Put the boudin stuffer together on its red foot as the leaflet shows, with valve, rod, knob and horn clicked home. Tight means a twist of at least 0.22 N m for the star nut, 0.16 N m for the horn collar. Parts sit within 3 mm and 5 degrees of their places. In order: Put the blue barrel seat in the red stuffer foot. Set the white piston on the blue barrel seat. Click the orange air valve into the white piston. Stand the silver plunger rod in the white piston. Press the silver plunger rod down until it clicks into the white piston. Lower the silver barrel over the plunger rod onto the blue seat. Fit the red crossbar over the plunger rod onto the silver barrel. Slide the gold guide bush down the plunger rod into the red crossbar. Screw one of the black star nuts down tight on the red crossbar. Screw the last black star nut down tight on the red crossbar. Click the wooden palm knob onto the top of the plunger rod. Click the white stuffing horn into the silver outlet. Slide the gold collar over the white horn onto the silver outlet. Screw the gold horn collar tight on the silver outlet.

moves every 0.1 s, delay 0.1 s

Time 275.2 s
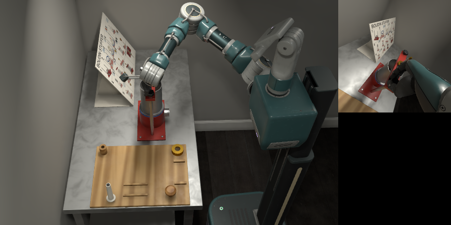C548 R477788535499600500494500600009t525539621i523559624m506568625r490543556l478542551e522730578

Rt494515494m499485495
Rt495513495m499487496
R506500498t498505498i500498499m500494498
R508501498500501498500t500499500i500501500m501500500e501497500
R509501498t500499500i500501500m500501500e501496499
R508500498500500498500t499498500i499501500m500501500
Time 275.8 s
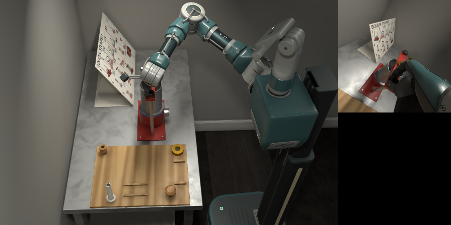C548 R477788535499600500495500600012t526539622i524561624m507570626r490543556l478542551e522728577

Rt498497500i499501500m499501499
R506501499499499499500t498494501i499504500m500502499r500500501
R506501499499490499500t493484502i499511500m500507499r500498503l500500503
R506501500500478499500t490480502i499513500m500507499r500498506l501498505
R505500500500471499500t492488502i498512501m500504500r500499504l500499503
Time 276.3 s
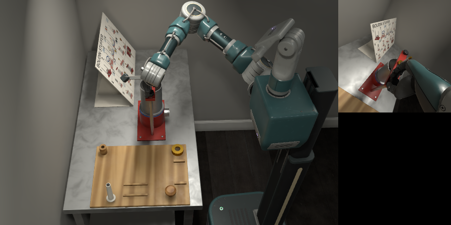C548 R478788534500600500485500599032t522527623i524571625m507577625r490541558l478541553e525729580

R501500499500469500500i500504501m500499501r500500502l501498505
R499500498500468500500i500499500m500496500r500500502e519503519
R500500498500468500500i501497500m500496500
R502499499500469500500r500500502
R502499500500469501500i500499500r500500502l500500501
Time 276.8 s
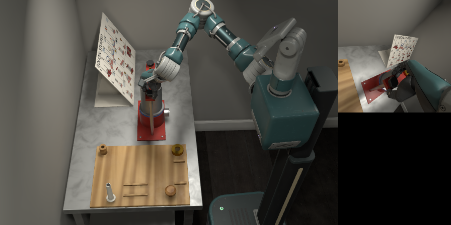C548 R479788535501600500434501575042t516519625i524576625m507575625r490541563l479539559e534732590

R502499499500469501500r500500502
R502500499500469500500r500500502
R501499499500470500500e528511519
R501499500500470500500
R502499500500469500500
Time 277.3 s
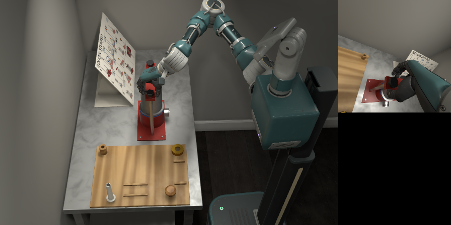C548 R479788535501600500404501529041t516519625i524575625m507575625r490540566l479539560e547738599

R502500500500469501500
R501500500499469501500
R501499499500470500500
R501499499500479500500
hold
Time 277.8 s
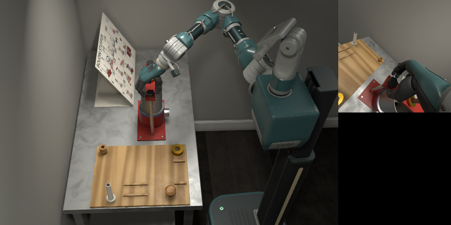C548 R479788535501600500403501475041t516519625i524575625m507575625r490540566l479539560e556744604

R501500499
hold
Rt499502500i500499500m500498500
R501500500500500500500t499505500i500495500m500495500
R502500500t500506500m500495500
Rt500505500i500495500m500495500
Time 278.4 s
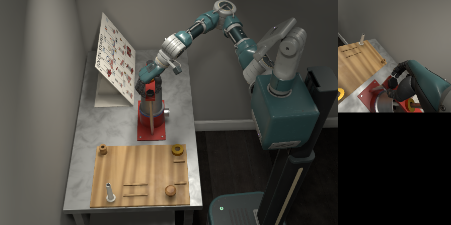C548 R479788535501600500404501471035t515522625i524572625m507572625r490540566l479539560e557744604

R502500499500499500500t500505500i500496500m500495500
Rt500500499i500495500m500495500
R501500499500500500500i500495500m500499500
R501499499500507500500t500504499i500499500m500498499
R501499499500514500500t501515497i499496499m499494498r500500499l500500499
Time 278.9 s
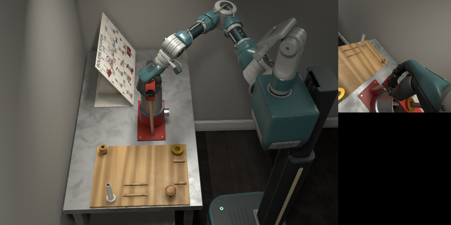C548 R479789535501600499404501471028t515523624i524566626m507567626r490540566l479539560e557744604

R501499498501518500500t502521495i499493498m499491497r500500497l501500497
R501499498501519500500e491490496
R501499499500519500500t502519495i499491497m500490496r500500497l501501497
R501499500500519500500t504521494i498491497m500488495r500500497l501500497
R501500500500519500500t506523493i498490497m500487495l500500498
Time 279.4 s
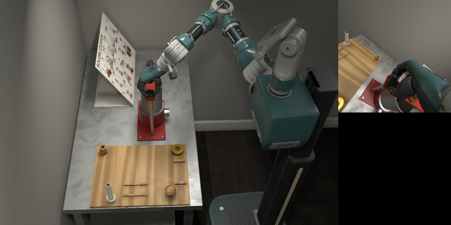C548 R479788535501600499400501503023t512528624i524564625m506567625r490540562l479540556e551740602

R501499500501519500500t508524492m499486494r500500497l500500498
R501499500501519499500l500500498
R501499501501520499500t511524492m498485494r500501497l500501498
R502499502500520499500
R502499502500520500500
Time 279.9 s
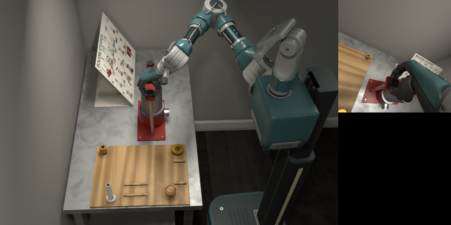C548 R479789534501600499407501536022t511528624i524562624m507568625r490541558l479540553e543736597

R503499503501515500500t511524492i498494498m499483494r499501499l500501499
Rt513525492m499482493
hold
R503500503500502499500t515525492r500501499l500501499
hold
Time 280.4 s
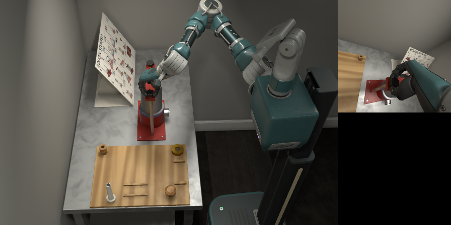C548 R479788534500600500413500549021t509529624i525561624m508569626r490542557l478541552e541735595

Rt514521493i498495498m498484494
R503499504t506509498i499498499m499493498
Rt499500500i500501500m499500500r500499501l500499501
Rt499499500m500501500
Rt500498500i499502500m500501500
Rt500498500i499502500m500501500
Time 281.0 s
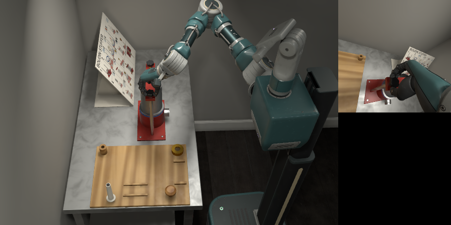C548 R479788534500600499413500550026t508527624i526564625m508571626r490541557l478541552e541735596

Rt500496500i499503500m500504500
R501499497t503491500i499510500m499508499r500499504l500500502
Rt505492500i499511500m499505499l500500503
Rt505495500i499508500m499501499l501499504
Ri499502500m499499500r500500505l501498505
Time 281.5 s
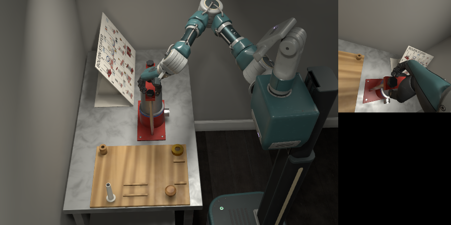C548 R479788535501600500414501551044t512518624i524576625m507578625r490540560l478541554e541735595

hold
Ri500499500
Rt501500500r500500502l500500501
R502500498
hold
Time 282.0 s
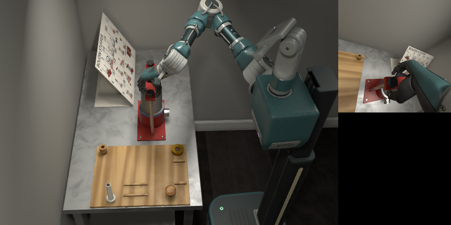C548 R479788535501600500414501550045t515517624i524577625m506577625r490540566l478539559e540735595

hold
hold
R500488497500499500500e501493498
R499478492500498501500t500497500i500503500m500503500
R504475479t500492500i500508500m500508500
R509482466m500507500
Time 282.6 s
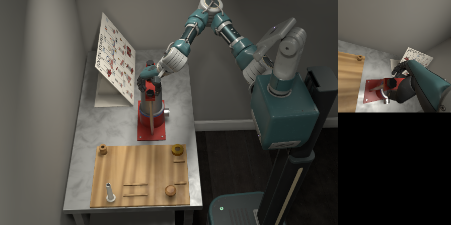C548 R479783533500600499413500549048t515515624i524578625m506579625r490540566l478539559e539731593

R512495456
R513509452499499500500e471486470
R514520454497499500500
R514525457496498501500
R513529459494497503500
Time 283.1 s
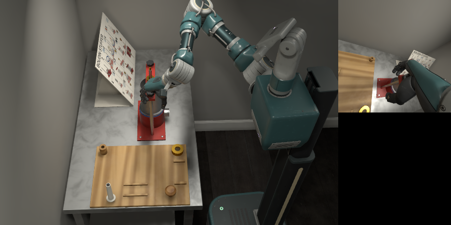C548 R485785510500600497412501548060t515509624i524584625m506584625r490540566l478539559e524725578

R512531460492497503500
R513532460491496503500e478513477
R512532460491496503500
R512532461491496504500
R512533462491496504500
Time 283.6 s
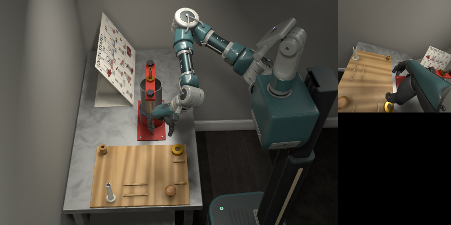C548 R490802489494598483409502542060t515509624i524584625m506584625r490540566l478539559e511733564

R512533462491496504500e481525471
R512533462492496503500e482525470
R512533462492497503500e484529468
R512534463493497503500e487533466
R510535465495498502500e489533466
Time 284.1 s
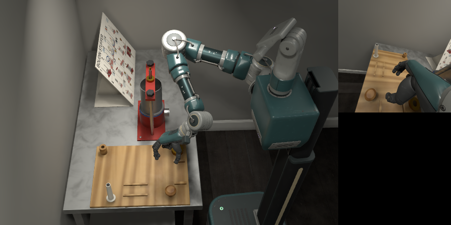C548 R496819468490594468407502536060t515509624i524584625m506584625r490540566l478539559e502748546

R509534469497499501500e494540471
R507532478e498540482
R505531488e501534490
R502524494
R501517498e503518501
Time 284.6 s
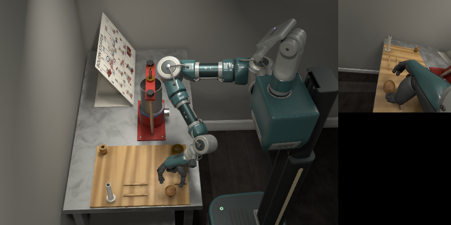C548 R499837457489593465406502534060t515509624i524584625m506584625r490540566l478539559e501766536

R501509499e503513503
hold
hold
hold
hold
hold
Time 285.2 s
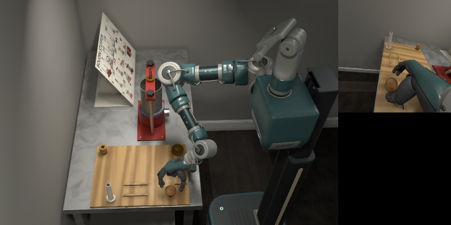C548 R499840457489593465406502534060t515509624i524584625m506584625r490540566l478539559e501769537

R501500500
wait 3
R499507499499499501500
R498515499499499502500t500505500i500497500m500497500e504515503
R499517500t500507500i500495500m500495500e504516503
R501514499i500495500m500495500
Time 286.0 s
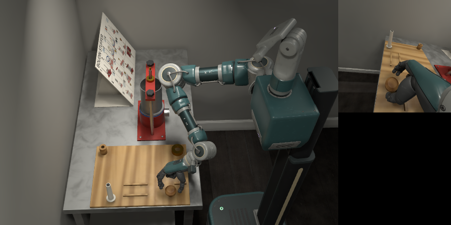C548 R498845457488592464406501533054t515513624i524582625m506582625r490540566l478539559e502773538

R501508499t500505500i500495500m500495500
Ri500495500m500495500
Rt500503500i500495500m500495500
Rt500503500i500495500m500495500
Rt500499500i500495500m500499500
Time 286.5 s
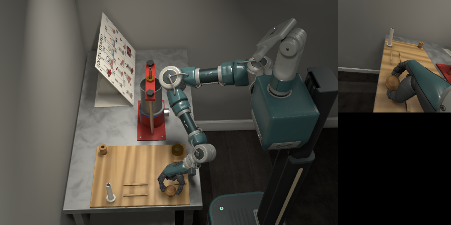C548 R498847457488592464406501533042t515517624i524574625m506575626r490540566l478539559e503775538

Rt500500501i499500500m500499499
Rt501515498i499495499m500493498r500500499l501500499
Rt502530493i499489498m499487496r500500497l501500497
Rt503537488i498483496m499482494
Rr500500497l501500497
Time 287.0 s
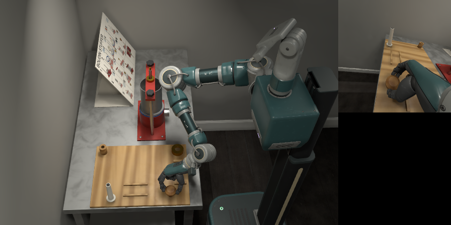C548 R498847457488592464406501533038t515520624i524573625m506574625r490540563l479539557e503775538

R501497499t503536488i498480495m500480493r500500497
R501487499r500500497l500501498
R500475501r500500497l500500498
R497463510500502501500e498478513
R494457520500504500500t503537487i498482495r500501497l500501498e499469523
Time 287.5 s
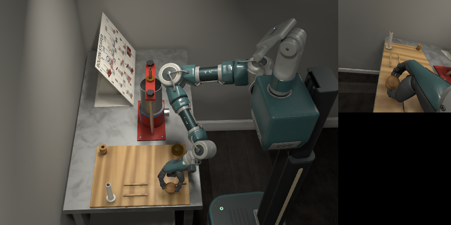C548 R498838458487592464406500534038t515520625i524572625m506573625r490540559l479539553e502770540

R489456529500506500500
R486459534500507500500
R486462536500507500500r499501499l500501499e512473539
R485462537501508500500e514472539
R485462537501508500500
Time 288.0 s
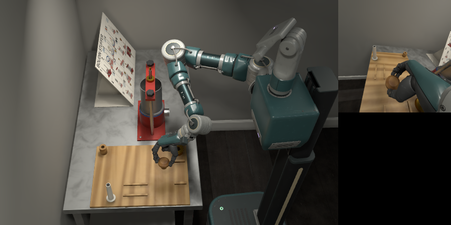C548 R490816476483592466411500546038t515520624i525572625m506573625r490541557l478541551e506754559

R486463537500509500500t504537487r500501499
R487462538500510500500e523477537
R487462538501510500500e524477533
R488462537501510500500e525480531
R489462537500510500500e527484529
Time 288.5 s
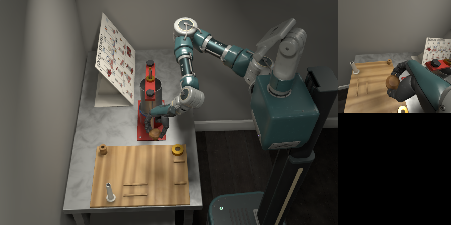C548 R483796497478592469420501560037t515520624i525572625m506573625r490542556l478542551e518743577

R490462538500510500500e528486527
R491462539501510500500
R493462539501510501500
R494463540500510501500
R496464542500510500500
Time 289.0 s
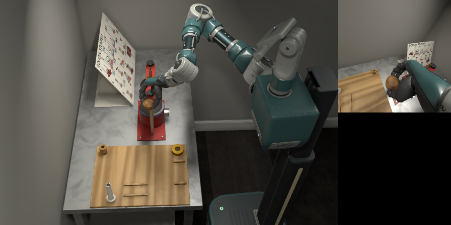C548 R478777518472592474433501574037t515520624i525572625m506573625r490542556l478542551e533737590

R497466543500509500500
R499469545501508500500
R501472547501508500500e532502519
R504477548501507500500
R506484547500506500500
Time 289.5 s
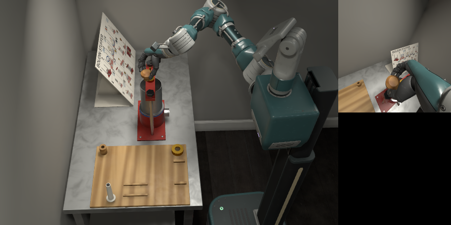C548 R477761543469593478444501583037t515520624i525572625m506573625r490542556l478542551e548738600

R507494542500505500500
R506503534
R505511520501501501500
R503514507
R502510499
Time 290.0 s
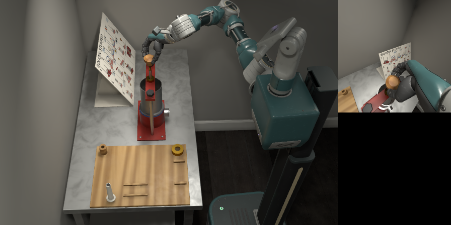C548 R479764559468592479448501585037t515520624i525572625m506573625r490542556l478542551e560745605

R501503498
Rt505537487i497481495m499481494r500501499
hold
hold
hold
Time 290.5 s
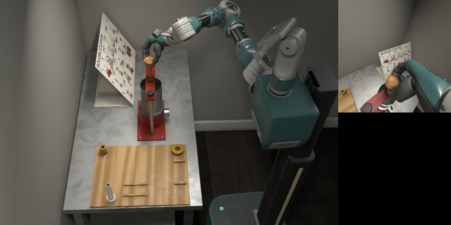C548 R479765558468592480448500585037t516520625i524572625m505573625r490543556l478542551e560745606

hold
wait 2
R501501498501500498500
R501504498502500497500
R501506499
R502506500
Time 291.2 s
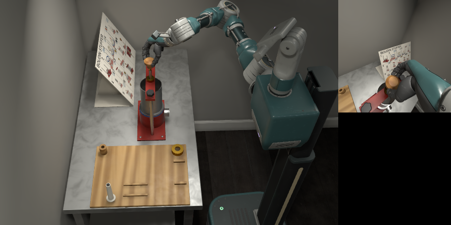C548 R479766558470594481448500585037t516520625i524572625m505573625r490543556l478542551e559745605

R502505500
R502505499
R501503498
Rt502537487
hold
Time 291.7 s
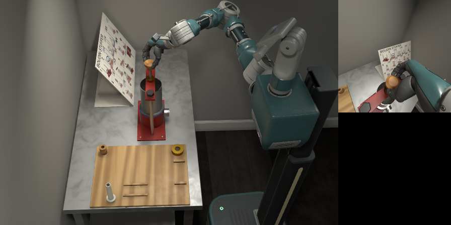C548 R479768559470594481448500585037t516520625i524572625m505573625r490543556l478542551e560746605

hold
R502501498
R501503498
R501505499
R501505499
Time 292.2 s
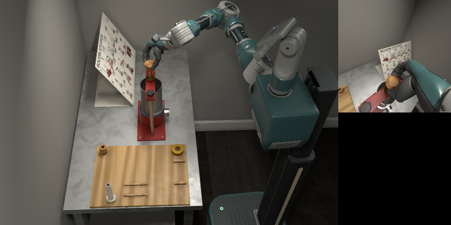C548 R479770558470594481448500585037t515520624i524572625m505573625r490543556l478542551e560746606

R502505499
R501508499
R501510499
R501511498
R501513498
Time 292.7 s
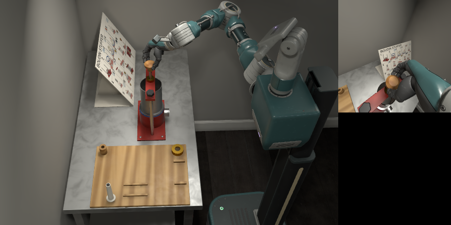C548 R480770559469593481448500585037t516521624i524573625m505573625r490543556l478542551e560746606

R501515498
R499500499500500500500
R500498499500500499500
hold
R502499498
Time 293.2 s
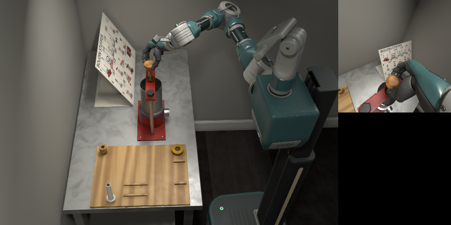C548 R479770559469593481448500585037t516521624i525573626m505573625r490543556l478542551e560747606

hold
hold
R502499498500500499500t503533489i497483496m501483494
Rt501515497i499492499m500492498
R501498499t500499500i501500500m499500500
Rt500499500i500501500m500501500
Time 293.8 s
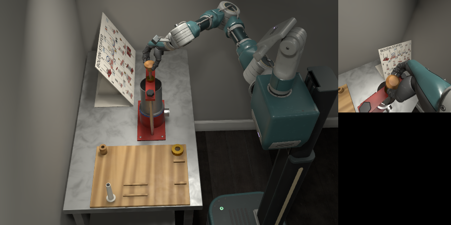C548 R479770558470594481448500585039t516520625i525573626m505573626r490543556l478542551e560746606

R501499499t500499500i500502500m500502500
R502498499t500499500i499502500m500502500
R504493500t500497500i500503500m500503500
R505487501t500492500i499508500m501508500r500498504l500499502
R506486502t500491500i499509500m501509500l500498505
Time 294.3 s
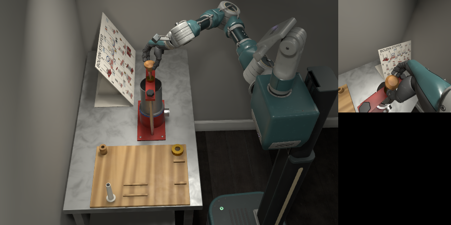C548 R480768559470594481448500585049t515515625i525579626m505579626r490542557l478541552e560746606

R505489501t500494500i499506500m501505500r500498507l500499504
R503493500
Rr500500504l501500502
Rr500500502
R502500499r500500502l500500502
Rt500501500r500500502
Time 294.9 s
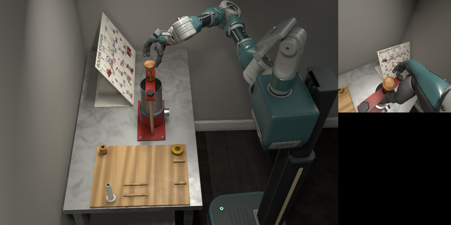C548 R481765560470594481448501585061t515509625i524585626m506584626r490540564l479540557e561746606

Rt500498500i499503500m500495498l500500501
Rt500492500i497510500m499481489
Rt500484500i494516499m499463468
Rt500482499i493516498m500468460l501499501
Rt500488498i495510498m501483464
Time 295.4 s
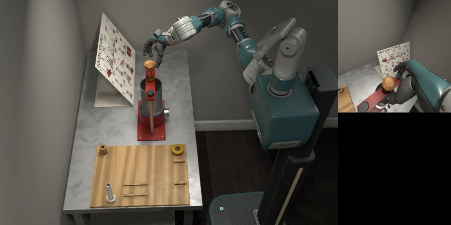C548 R481765560470594481448501585065t515496625i519599626m505553603r490540566l478540558e561746606

hold
Rm501499492
hold
R500498498t500503501i500498501
R498492491t500508501i500492501
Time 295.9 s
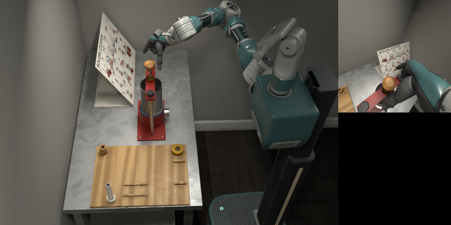C548 R481765560470594481448501585071t515488623i516605624m506543575r490540566l479539559e560746606

R494487482499499501500t500511501i500489501
R487489468499497501500t500512500i500488500
R481496457498495502500t500511500i500487500
R479506451497493502500t500512500i500487500e468489484
R479513451497493503500t500513500i500487500e471491484
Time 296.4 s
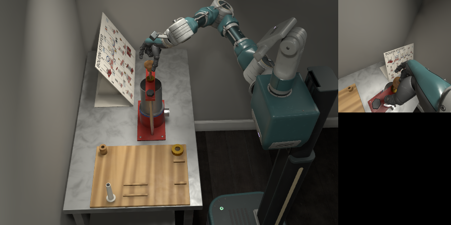C548 R475761545469592477443501582045t515505624i516586625m506543575r490540566l479539559e546740599

R481517453496492504500t500512500i500488500
R483520453496492503500t500510500i500495500
R484524454496491503500t500507500i500496500
R484526454496491504500t500502500i500497500
R485527456495491504500t500499500i499500500e478509484
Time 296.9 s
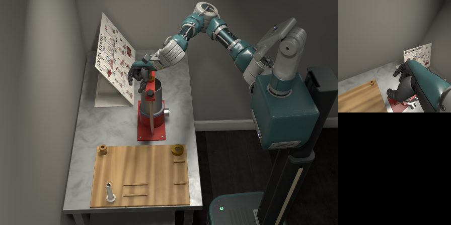C548 R464772520469589467432503573023t515521625i516573625m506543575r490540566l479539559e531740590

R486528456495490504500t501512498i501488498m500500498r500500499l500500499e479509483
R486530457495490504500t500502500i500499500m500500499r499500500l500500501e480511483
R486531457495490504500t500511498i501490498m500500499r500500499l500501500
R486531458496491504500t499496501i499505501m500500501r500500501l500500501
R486531458496491504500
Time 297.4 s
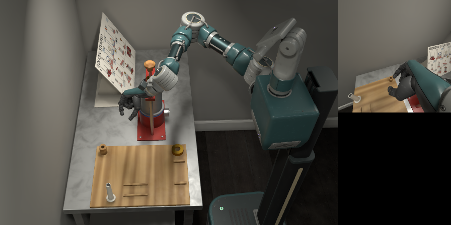C548 R456788497470584454420504560011t515529623i516565624m506543573r490540566l479539559e519746579

R487533458496492504500
R487533459496492504500t500497500e481519475
R487533459496493503500r500500499
R486532459497493503500
R487534459497495502500
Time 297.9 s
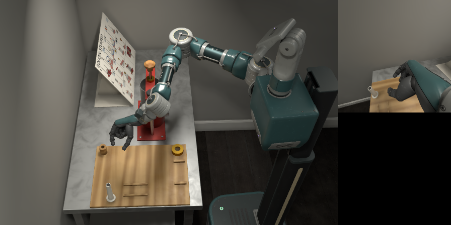C548 R448805475473579445412503547020t515522624i515571625m506543574r490540566l479539560e509757565

R486534460498496502500e486523466
R486534462e487521462
R487534465e490521463
R491534474500500501500e494522469
R495532484e498520479
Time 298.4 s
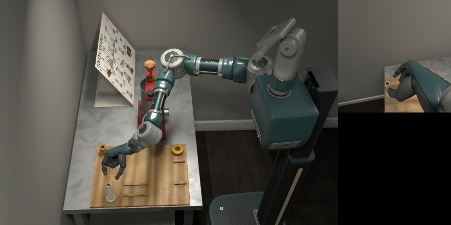C548 R441823454475577442409502542020t515522624i515571625m506543574r490540566l479539560e503769546

R498525494e501516490
R500518498e502513495
R500509500e501506498
hold
hold
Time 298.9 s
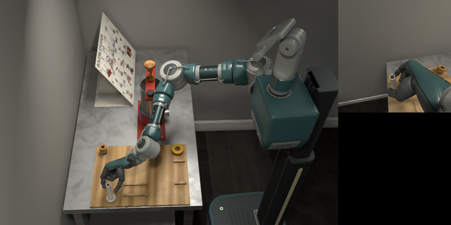C548 R440833452474577442409502542020t515522624i515571625m506543574r490540566l479539560e504774543

hold
hold
R500506500
R498512501500500501500t500503500i500497500
R499514501t500505500i500495500
R500511500t500505500i500495500
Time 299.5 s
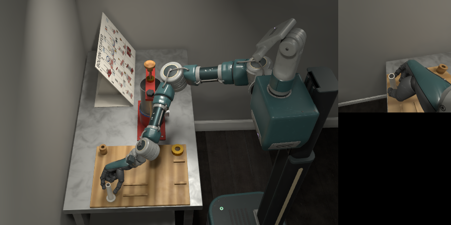C548 R439837453473577441409501542016t515525624i515569625m506543574r490540566l479539560e504777543

R501507499t500505500i500495500
R501502499t500504500i500495500
Rt500504500i500495500
Rt500504500i500494500
Rt500501500i500498500
